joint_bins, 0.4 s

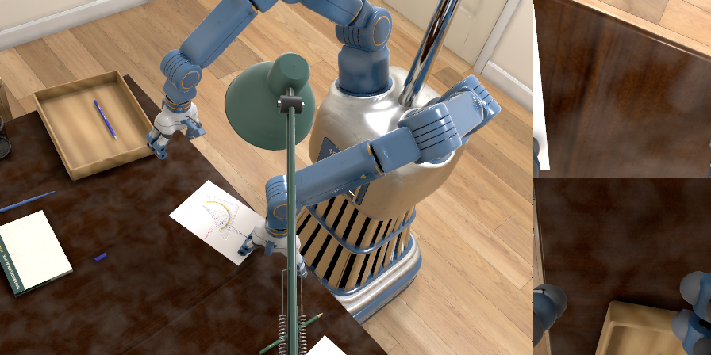R joints -6 46 -17 80 -10 49 -3, 576 -237 95, 7 0 -100, 100 6 7, 72, tips 0 -48 116, 15 47 117, -16 46 117. L joints 5 57 15 82 -45 55 -32, 552 131 24, -2 5 -100, -40 92 6, 115, tips 0 72 116, 15 -70 117, -15 -71 117. Torso joints 88. Camera 1138 578 1175, -48 -42 -77, -76 63 13

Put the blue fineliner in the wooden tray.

92 130 132 147 123 134 152 160 128 128 128 128 128 128 128 128 128 128 128 128 128 128 128 128 255 128 128 128 128 128 128 128 128 128 128
